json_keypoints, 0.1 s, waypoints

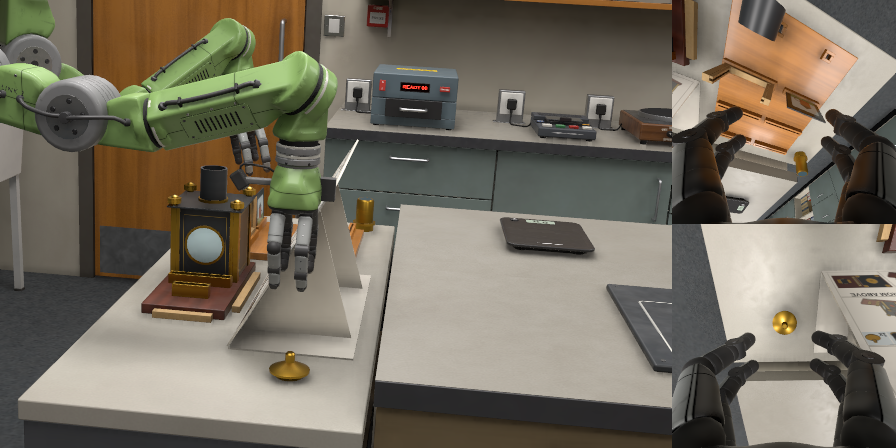R 618 -216 157, -1 0 -100, 0 100 0, 63, tips 18 -39 147, 18 39 147, -18 39 147, -18 -39 147. L 439 468 172, 18 8 -98, -38 92 0, 93, tips 18 54 147, 18 -54 146, -18 -54 147, -18 54 147. Base. Camera 768 -1437 543, -7 97 -25, 99 9 6
{"right": {"points": [618.9, -216.5, 277.3, 618.1, -257.5, 157.2, 618.1, -175.0, 157.3], "thumb": [18.2, -39.4, 146.8], "index": [18.4, 39.1, 146.8], "middle": [-18.4, 39.3, 147.0], "ring": [-18.4, -39.4, 146.8]}, "left": {"points": [416.9, 458.2, 289.6, 417.4, 519.6, 172.1, 460.3, 415.4, 171.9], "thumb": [17.9, 54.3, 146.8], "index": [18.4, -54.5, 146.3], "middle": [-18.4, -54.5, 146.6], "ring": [-18.4, 54.5, 146.8]}, "base": [0.0, 0.0, 0.000]}

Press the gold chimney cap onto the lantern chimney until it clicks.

{"right": {"points": [618.0, -213.6, 218.5, 618.7, -254.8, 98.5, 617.8, -172.4, 98.5], "thumb": [18.2, -39.0, 146.8], "index": [18.4, 39.1, 146.9], "middle": [-18.4, 39.6, 147.0], "ring": [-18.4, -39.2, 146.9]}, "left": {"points": [417.1, 458.2, 289.8, 417.2, 519.7, 172.3, 460.5, 415.2, 172.1], "thumb": [18.0, 54.4, 146.8], "index": [18.4, -54.8, 146.3], "middle": [-18.4, -54.8, 146.6], "ring": [-18.4, 54.8, 146.8]}, "base": [-0.1, 0.1, 0.001]}
